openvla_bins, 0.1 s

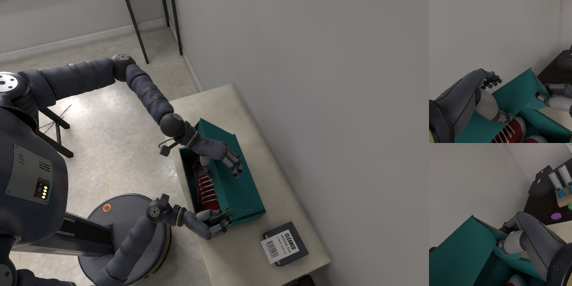R 41 227 700, 91 -29 30, 41 73 -55, 0, tips 14 40 124, 20 53 125, 4 51 125, -12 49 122, -27 49 109. L 27 102 707, 35 82 46, -88 12 45, 80, tips 13 1 124, 21 -94 126, 4 -94 125, -13 -94 122, -27 -94 108. Base. Camera 950, 0 -48 -88

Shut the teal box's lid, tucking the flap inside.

128 128 128 128 128 128 0 128 128 128 128 128 128 128 128 128 128 128 128 128 128 128 127 128 128 126 121 130 169 128 128 128 128 128 128 128 128 128 128 128 128 128 128 128 128 128 128
